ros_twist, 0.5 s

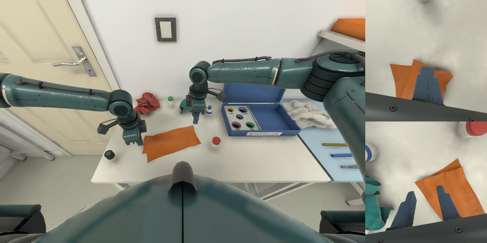R 492 -56 88, -1 2 -100, -100 -1 1, 36. L 386 176 52, 0 -1 -100, 98 20 0, 0. Base. Head 0 48. Camera 108 0 489, 67 0 -74, 0 -100 0

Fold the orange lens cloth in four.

right_twist: {linear: {x: 0.000, y: 0.000, z: 0.001}, angular: {x: 0.00, y: 0.00, z: 0.00}}
right_gripper: {position: 0.036}
left_twist: {linear: {x: -0.029, y: -0.006, z: -0.063}, angular: {x: 0.01, y: -0.01, z: 0.09}}
left_gripper: {position: 0.000}
cmd_vel: {linear: {x: 0.000, y: 0.000}, angular: {z: 0.000}}
head: {pan: 0.00, tilt: 0.00}
